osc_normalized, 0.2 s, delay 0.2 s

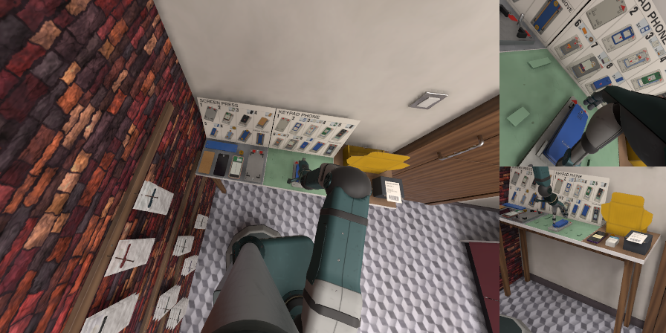R 272 535 50, 13 2 -99, 24 97 5, 96, tips 15 -14 122, 21 107 123, 4 105 124. Base. Head 85 69. Camera -55 229 988, 3 36 -93, 100 -8 0

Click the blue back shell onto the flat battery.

[0.000, 0.000, 0.000, 0.000, 0.000, 0.000, -0.73, 0.000, 0.000, 0.000, 0.000, -0.011, 0.001, 0.000, -0.017, -0.001, 0.000, 0.000, 0.000, 0.000, 0.000]
